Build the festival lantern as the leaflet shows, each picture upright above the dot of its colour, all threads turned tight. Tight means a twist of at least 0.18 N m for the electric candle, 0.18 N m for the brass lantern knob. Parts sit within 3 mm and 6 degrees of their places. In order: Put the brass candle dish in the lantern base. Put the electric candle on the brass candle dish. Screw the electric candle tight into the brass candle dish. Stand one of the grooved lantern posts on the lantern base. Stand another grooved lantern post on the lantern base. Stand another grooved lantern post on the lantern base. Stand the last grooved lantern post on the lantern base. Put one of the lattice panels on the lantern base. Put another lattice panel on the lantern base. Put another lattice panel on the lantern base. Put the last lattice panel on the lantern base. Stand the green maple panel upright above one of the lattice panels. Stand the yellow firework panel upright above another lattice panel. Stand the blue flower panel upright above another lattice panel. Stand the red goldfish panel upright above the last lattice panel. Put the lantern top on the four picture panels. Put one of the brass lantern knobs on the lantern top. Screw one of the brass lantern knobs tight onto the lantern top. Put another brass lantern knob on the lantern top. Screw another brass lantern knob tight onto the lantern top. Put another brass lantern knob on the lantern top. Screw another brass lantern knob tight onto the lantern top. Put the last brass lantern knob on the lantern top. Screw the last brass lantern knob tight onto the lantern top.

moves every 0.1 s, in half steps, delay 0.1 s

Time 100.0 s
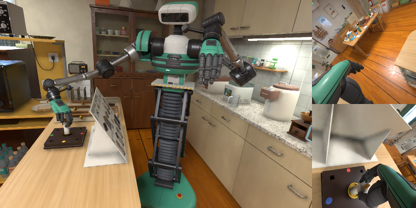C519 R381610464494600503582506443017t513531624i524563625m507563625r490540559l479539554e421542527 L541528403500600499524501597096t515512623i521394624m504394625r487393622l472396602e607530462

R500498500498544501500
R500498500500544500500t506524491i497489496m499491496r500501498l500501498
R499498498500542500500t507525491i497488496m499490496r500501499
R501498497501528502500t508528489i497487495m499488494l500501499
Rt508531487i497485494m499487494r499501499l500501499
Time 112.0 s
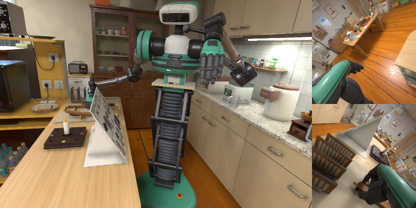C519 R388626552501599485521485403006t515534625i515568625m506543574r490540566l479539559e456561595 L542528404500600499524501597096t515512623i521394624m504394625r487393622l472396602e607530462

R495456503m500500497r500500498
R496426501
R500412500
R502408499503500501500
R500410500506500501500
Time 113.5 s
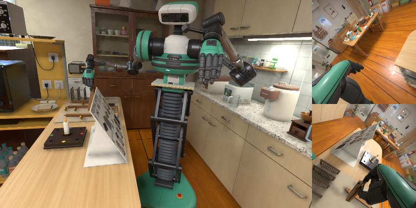C519 R387582552498600501520501402005t514535625i515566626m506543570r490540563l479539557e455549607 L541528404500600499524501597096t515512623i521394624m504394625r487393622l472396602e607530462

Rt501505499i501495499l500500499
Rt501509497i501490497m500500499r500501498
Rt502514495i502485495m500500497r500500497l501501498
Rt501515495r500500497l501501498
Rm500500497r500500497l501501498
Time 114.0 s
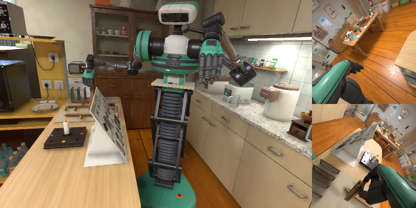C519 R387582552498600501520501402002t515537624i515564625m507543568r490541561l479540556e455549607 L541528404500600499524501597096t515512623i521394624m504394625r487393622l472396602e607530462

Ri502486496m500500497l500500498
Rt502514495m500500497r500501497l500500498
Rt502515495l500500498
Rm500501498r499501498l500501498
hold
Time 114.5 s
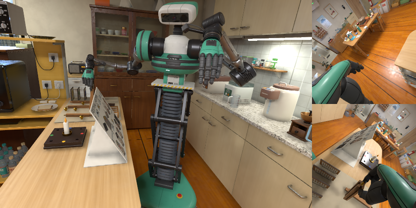C519 R387582552498600501520501402003t515536624i515565626m507543565r491541557l479541553e455549607 L541528404500600499524501597096t515512623i521394624m504394625r487393622l472396602e607530462

hold
Rm500501499r500502499
hold
hold
R497486481
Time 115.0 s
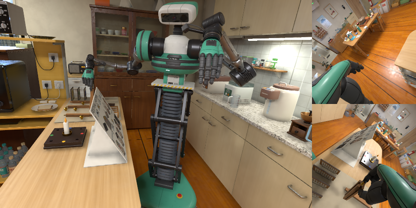C519 R387582552498600501520501402004t515536624i515565626m507545563r490543556l478541551e455549607 L541528404500600499524501597096t515512623i521394624m504394625r487393622l472396602e607530462

R491476458501500497500e469490494
R484478426
R482490404499500496500
R479496389499498496500
R478496387499498496500t502518493i503481493
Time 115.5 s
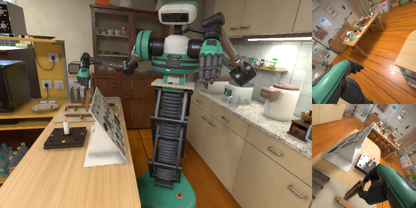C519 R384579536501600501521500402004t515536624i515565626m507545563r490543556l478541551e446548603 L542528404500600499524501597096t515512623i521394624m504394625r487393622l472396602e607530462

R479494389t502521492i504478492
R480494391498500497500t503524490i505475491e437486448
R480494391498500497500t503528488i505473489e436480444
R479494389498500497500t504530486i504470487e437476438
R478496387498500497500t506532485i502469485e438472433
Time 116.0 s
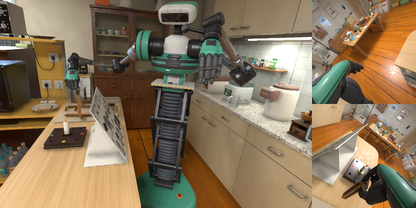C519 R379578508505600501522500402004t513536624i517564625m507545563r490543556l478541551e429545590 L541527404500600499524501597096t515512623i521394624m504394625r487393622l472396602e607530462

R479496386498500497500i506469486e441466429
R480496388498500497500
R482494390498498497500
R484494400
R484494412497500499500
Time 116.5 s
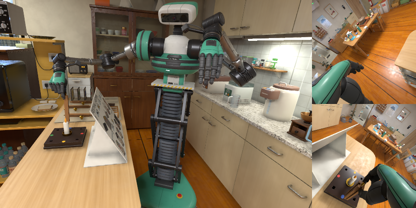C519 R374577480509600501523499403004t514536624i515564625m507545562r490543556l478541551e413535570 L541528404500600499524501597096t515512623i521394624m504394625r487393622l472396602e607530462

R484496419497500499500
R486494418496500498500
R487496415
R489498408498498497500e517510378
R487498401e525490358
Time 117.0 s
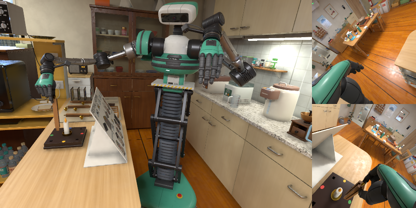C519 R370576460511599500522497402004t514536624i515564625m507545562r490543556l478541551e410533548 L541527404500600499524501597096t515512623i521394624m504394625r487393622l472396602e607530462

R493504411499498498500e529474367
R499520445e523480415
R503530479
R501520497
Rt506526489i505476490l500501499
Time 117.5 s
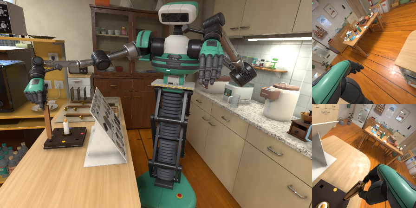C519 R368580446513599500522497403004t514536624i515564625m507545562r490543556l478541551e416529523 L542528403500600500524500597096t515512623i521394624m504394625r487393622l472396602e607530462

Rt505518494i503484495m500500499
Rt504515495i501486496
R502502499i498485495
R502506499502502499500i501485495m500500501
R501508502503504501500
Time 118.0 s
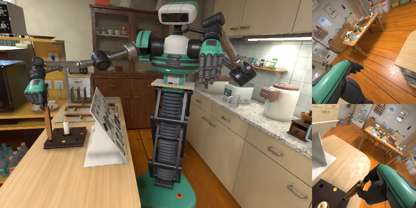C519 R368581446513599499522497403005t517535625i515565625m507545562r490543556l478542550e416530523 L541528403500600499524501597096t515512623i521394624m504394625r487393622l472396602e607530462

R499510503503504501500
R499510503502504499500
R500510500
R500510500
R500510500
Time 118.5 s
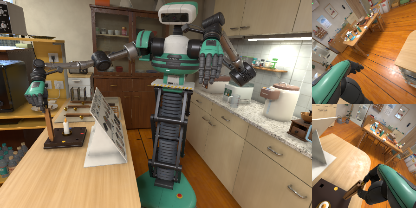C519 R368583446513599500519498402005t517535625i515565625m507545563r490543556l478542550e416530522 L541528404500600499524501597096t515512623i521394624m504394625r487393622l472396602e607530462

R500498500t500517494i502484495
Rt500519493i502482494
Ri503482494
hold
hold
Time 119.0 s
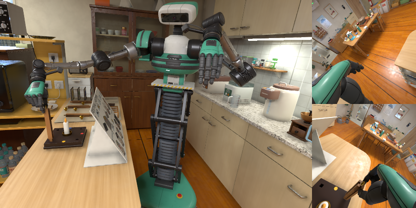C519 R368583446513599501519498402004t516536624i515565625m507545563r490543556l478542550e416530522 L541528403500600499524501597096t515512623i521394624m504394625r487393622l472396602e607530462

hold
R503486501t501515495i502485495
R501478502
R500482500
R500492500
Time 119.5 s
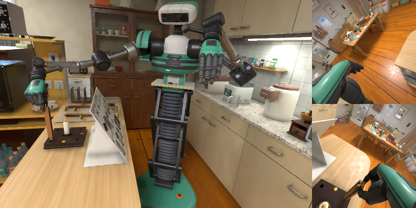C519 R368581446513599501519498402005t516535624i515565625m507545563r490543556l478542550e416531523 L541528403500600499524501597096t515512623i521394624m504394625r487393622l472396602e607530462

hold
hold
hold
R498502501500496500500
R498506501498492501500
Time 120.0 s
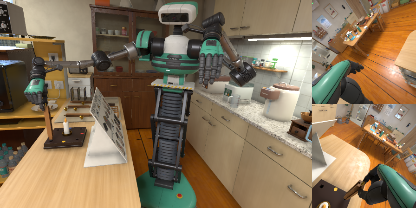C519 R368580446513599501519498402005t516535624i515565625m507545563r490543556l478542550e416530523 L541528403500600499524501597096t515512623i521394624m504394625r487393622l472396602e607530462

R499510503498492501500
R499510503
R501510502500498500500
R500510500
R500510500
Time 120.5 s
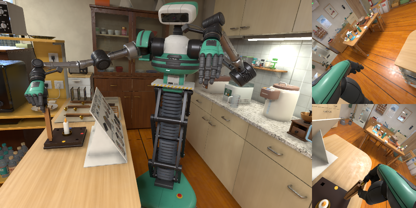C519 R368583447513599500524497403005t516535624i515565625m507545563r490543556l478542550e417529521 L541528403500600499524501597096t515512623i521394624m504394625r487393622l472396602e607530462

R500510500
R500510500
R500510500
R500510500
R501510502
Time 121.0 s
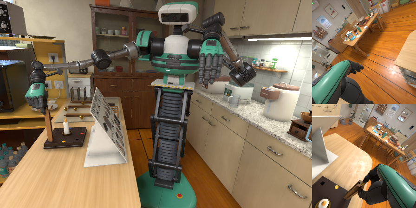C519 R367586446513599500524497403005t516535624i515565625m507545563r490543556l478542550e417528519 L541528403500600499524501597096t515512623i521394624m504394625r487393622l472396602e607530462

R503508501t500515495
R501508502
R500504500
hold
hold
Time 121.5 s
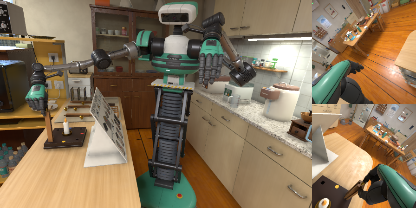C519 R368588447513599500524497403005t515535624i515565625m507545563r490543556l478542550e418527518 L542528404500600499524501597096t515512623i521394624m504394625r487393622l472396602e607530462

Rt500513496i502487496
R500504500t500504499i501496499
Rt500499500i500501500
Rt500499500i500501500
Rt500498500i500501500
Rt500498500i500502500
Rt500493500i500506500m500499502r500499501l500499501
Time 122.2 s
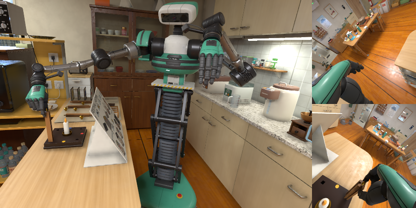C519 R367588447513599500524497403008t515533625i515567625m507545563r490543556l478542550e418527517 L541528404500600499524501597096t515512623i521394624m504394625r487393622l472396602e607530462

Rt500491500i500505500m500499505r500499502l501498503
Ri500502500m500500506r500498506l501498506
Ri500498500m500500506r500499504l500499503
R500498500t500499500i500497500m499500506r500498506l501498503
Rm499500502r500499505l501498503
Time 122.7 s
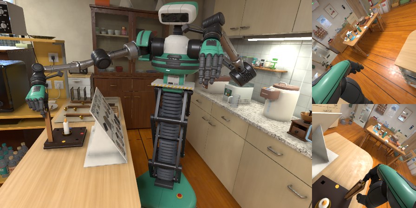C519 R368588447513599500524497403018t515524625i515571625m507544569r490541560l478540555e418527517 L541528404500600499524501597096t515512623i521394624m504394625r487393622l472396602e607530462

Rm500500502
Rm500500502
Rm500500502r500500501l500501501
Rm500500502
Rl500501501
R500482500
R500454500
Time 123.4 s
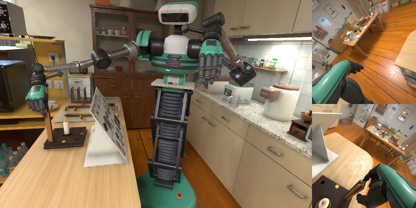C519 R367588446513599500524497403018t515524625i515570625m506544574r490540566l479539559e418528518 L541528404500600499524501597096t515512623i521394624m504394625r487393622l472396602e607530462

R492438510500506500500t500498500i500502500
R483440528501518497500
R477462544501530494500
R472492555501538494500
R470512559499540496500
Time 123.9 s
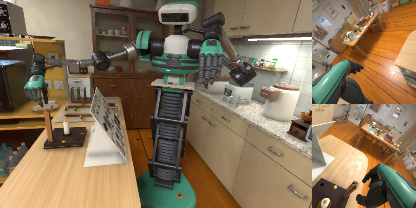C519 R364576452514599499510498400020t515522625i515571625m506544574r490540566l479539559e413534534 L541528403500600499524501597096t515512623i521394624m504394625r487393622l472396602e607530462

R470518559499542496500
R470518559499542496500
R470518559499542496500
R470516559499540496500
R470518559499540496500e501498567
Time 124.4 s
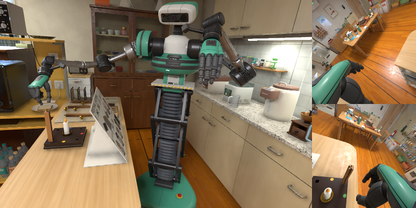C519 R358580465516598493477497403021t514522625i515571625m506544574r490540566l479539559e412537551 L541528404500600499524501597096t515512623i521394624m504394625r487393622l472396602e607530462

R468518560501540497500e505498562
R471518560499542496500
R471518560499542496500
R472518559499540496500
R474518558501540497500
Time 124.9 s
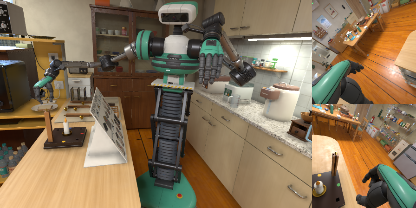C519 R350584480516598486444497417021t514522625i515571625m506544574r490540566l479539559e414538567 L541528404500600499524501597096t515512623i521394624m504394625r487393622l472396602e607530462

R475518560499540498500
R475518560498542497500
R478518560498542497500
R480518559499540498500
R482518560499540498500
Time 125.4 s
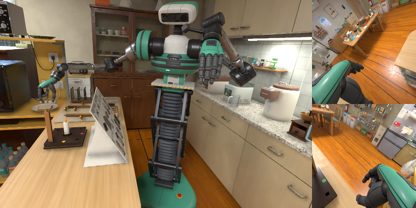C519 R343588494512597478418498443021t515522625i515571625m506544574r490540566l479539559e419542577 L541528404500600499524501597096t515512623i521394624m504394625r487393622l472396602e607530462

R484518559498540497500
R484518559498540497500
R484518559497540499500
R485518560497542499500
R488518561497542499500
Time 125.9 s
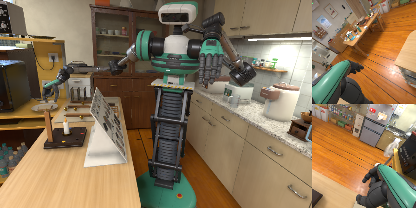C519 R338592509505596472403498476021t515522625i515571625m506544574r490540566l479539559e426547583 L541528404500600499524501597096t515512623i521394624m504394625r487393622l472396602e607530462

R490518560497540499500
R491518559497540499500
R492518560497540499500
R492516560498540501500
R494518559498540501500
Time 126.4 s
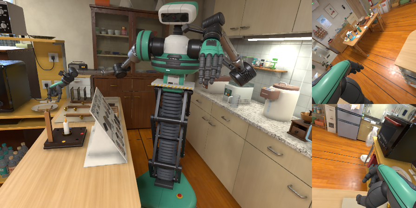C519 R335597525495595468401499512021t515522625i515571625m506544574r490540566l479539559e433553585 L541528404500600499524501597096t515512623i521394624m504394625r487393622l472396602e607530462

R496518558498540501500
R498518562497542499500
R498518562497542502500
R498518562497540502500e518516498
R500518560498540501500e515512497
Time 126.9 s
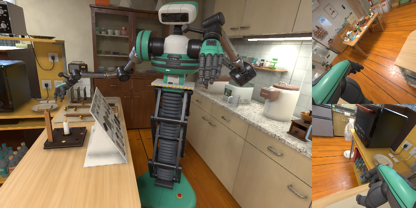C519 R333602542481593469413499550021t515522625i515571625m506544574r490540566l479539559e441559585 L541528404500600499524501597096t515512623i521394624m504394625r487393622l472396602e607530462

R500516560498540501500e513514494
R501516559498542504500e512514489
R501520559498542504500
R500518560499540503500
R498518559499540503500
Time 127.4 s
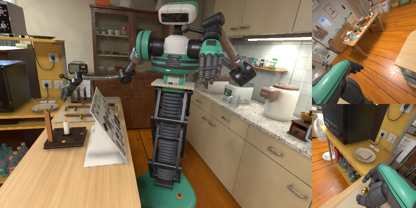C519 R332606556470592475434499575021t515522625i515571625m506544574r490540566l479539559e443562583 L541527404500600499524501597096t515512623i521394624m504394625r487393622l472396602e607530462

R501518559499540503500
R501516559499542503500
R498516559499540503500
R497516557501540504500
R499524546501532504500
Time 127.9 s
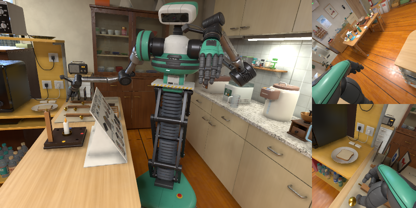C519 R331610574460591487468499595021t515522625i515571625m506544574r490540566l479539559e442564578 L541528404500600499524501597096t515512623i521394624m504394625r487393622l472396602e607530462

R501536526501520502500
R501536509500508500500
R501520502
hold
hold
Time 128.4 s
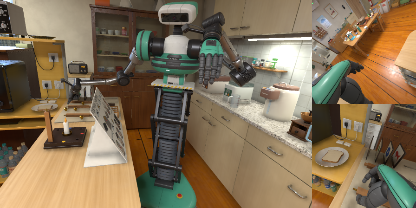C519 R331617579457590492480499598021t515522625i515571625m506544574r490540566l479539559e441564575 L541528404500600499524501597096t515512623i521394624m504394625r487393622l472396602e607530462

R500498500
hold
hold
R498498501
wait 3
R501520502e496496501
R499542503e492496496
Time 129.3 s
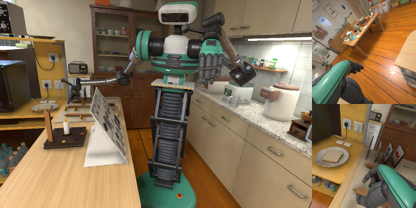C519 R331617580457590492480499598021t515522625i515571625m506544574r490540566l479539559e440564575 L541528404500600499524501597096t515512623i521394624m504394625r487393622l472396602e607530462

R499550503501502502500
R500542500
R502524499500500500500
hold
hold
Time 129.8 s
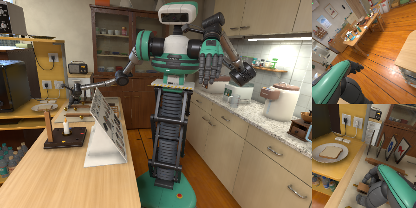C519 R331626580457590493481499598021t515522625i515571625m506544574r490540566l479539559e439564573 L541528404500600499524501597096t515512623i521394624m504394625r487393622l472396602e607530462

hold
hold
hold
R497502502
R498504504t501505500i500497500
R497502502t501507500i500495500
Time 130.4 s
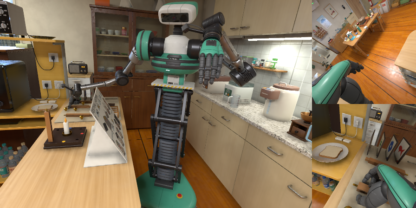C519 R331627580457590492480499598021t515522625i515571625m506544574r490540566l479539559e439564573 L541528404500600499524501597096t515512623i521394624m504394625r487393622l472396602e607530462

Ri500495500
Rt500506500i500495500
Rt499505500i500495500
Rt499505500i500495500
Rt499506500i500495500
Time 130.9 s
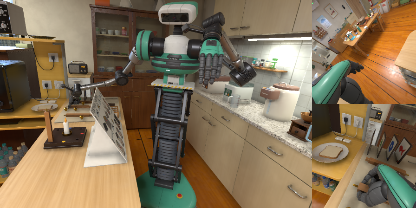C519 R330627580457590492480499598009t516530625i515565626m506544574r490540566l479539559e438563573 L541528404500600499524501597096t515512623i521394624m504394625r487393622l472396602e607530462

Rt499503499i500498499
R501496502t500504499i501497499m500500498r500500499l500500499
R501476502t500504498m500500497r500500498l500500498
R498448501r500500497
R497426499t500503499i500497499m500499498
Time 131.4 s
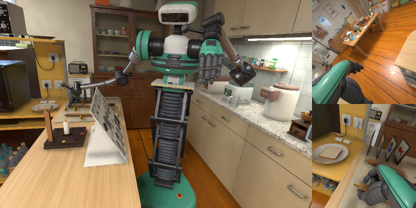C519 R330624581457590492480499598007t515532625i516564626m506544572r490540564l479539558e439564573 L541528404500600499524501597096t515512623i521394624m504394625r487393622l472396602e607530462

R498416501
R500412500
R498412501e498490523
R497412499
R497412499
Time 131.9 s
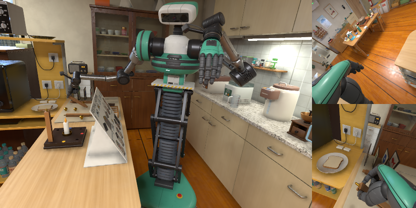C519 R330600580457590492480499598006t515532625i515563625m506543571r490540563l479539557e440562579 L541528404500600499524501597096t515512623i521394624m504394625r487393622l472396602e607530462

R497412499
R498414501
R498428501
R498448501e488486508
R499472498
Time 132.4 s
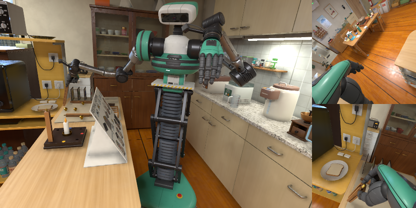C519 R330582580457590492480499598006t515532625i515563625m506543571r490540563l479539557e438560581 L541528404500600499524501597096t515512623i521394624m504394625r487393622l472396602e607530462

hold
hold
hold
hold
Rt501505499i500495499l500500499
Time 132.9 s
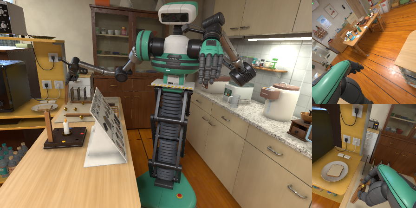C519 R330580580457590493480499598006t515532625i515563625m506543571r490540563l479539557e437559581 L541528404500600499524501597096t515512623i521394624m504394625r487393622l472396602e607530462

Rt501510497i501491497m500500498r500501499l500501498
Rt502515496i502486496m500500497r500500497l501501498
Rt502515495i502485495m500500497r500500497l501501498
Rm500500497r500500497l501501498
Rm500500497r500500497l500500498
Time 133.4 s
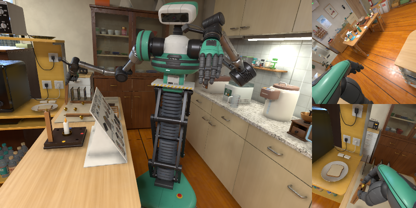C519 R330580580457590493480499598005t516533624i515562625m507543568r490540560l479540555e437559581 L541528404500600499524501597096t515512623i521394624m504394625r487393622l472396602e607530462

Rm500500497r500501497l500500498
Rm500500497l500500498
hold
Rm500501498r499501499l500501499
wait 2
R510486486500492500500
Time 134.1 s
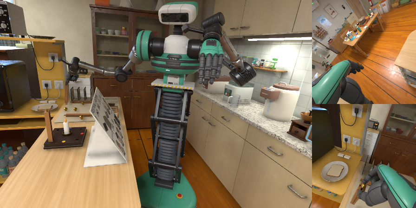C519 R330580580457590493480499598005t516533624i515562625m507544563r490542556l478542551e437559581 L541528404500600499524501597096t515512623i521394624m504394625r487393622l472396602e607530462

R520474469500484500500
R538478448501474497500
R548488432501466497500t501517494i503482494m500501500r500501499
R555494425501462497500t501516495i503484495e541516521
R554496423501460497500t501519493i503481493
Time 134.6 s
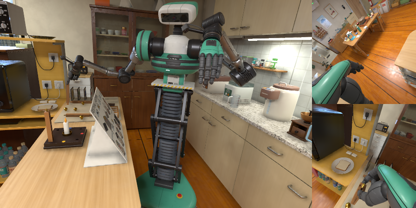C519 R339576568460590485461498592005t516533624i515562625m507545563r490542556l478542551e442561583 L541528404500600499524501597096t515512623i521394624m504394625r487393622l472396602e607530462

R553496421502460496500t502522492i504478491
R552496420502460496500t503525490i505475489
R549496419501460497500t503528489i505472488e523502513
R544496418501460497500t504531486i506470486e516498513
R540494416502460499500e506498508
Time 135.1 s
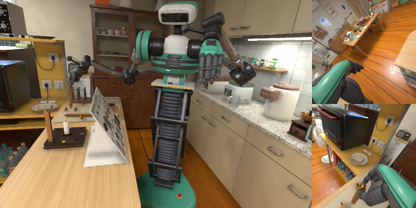C519 R354575546470592474429497571005t516534624i516562625m507545563r490543556l478542551e451563588 L541527404500600499524501597096t515512623i521394624m504394625r487393622l472396602e607530462

R535496416502460499500e498498504
R529496413502460499500t503527489i505473488e490496499
R525494411502460499500t503528488i505471487e482494495
R521494409502460499500t503527489i505473488l500500499e474492491
R515496408502460499500t504529487i505471486e468492485
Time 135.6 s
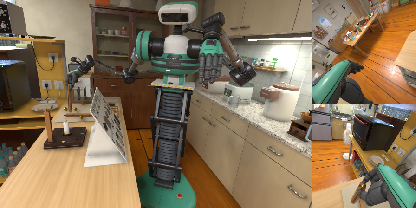C519 R361575525480593469411496545005t516534624i517562625m507545563r490543556l478542551e449563588 L541527404500600499524501597096t515512623i521394624m504394625r487393622l472396602e607530462

R509496405502460499500t504530486i505470485e461488481
R506496405502460499500i506470486
R503496404503460501500
R499494402503460501500
R497494401503460501500e448476465
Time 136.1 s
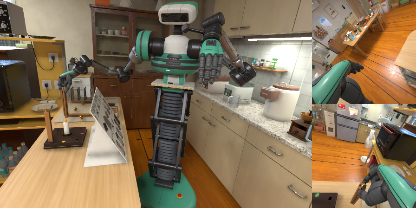C519 R364574501492594467401496511004t516534624i515562625m507545563r490543556l478542550e439560582 L541528404500600499524501597096t515512623i521394624m504394625r487393622l472396602e607530462

R497494401501460502500e448472462
R498496403501462502500e452472460
R498498410500464500500
R499516441500476500500
R500530471498488501500
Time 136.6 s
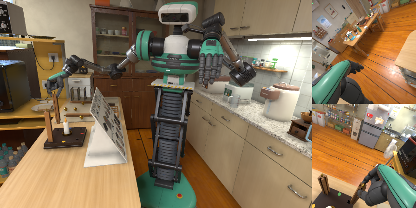C519 R364574477503595469403496478004t516534624i515562625m507545563r490543556l478542550e426553572 L541528404500600499524501597096t515512623i521394624m504394625r487393622l472396602e607530462

R500526493
R500510500t503527489i505473488
Rt502519493i504480492m500500499
Rt501513496i502486495
hold
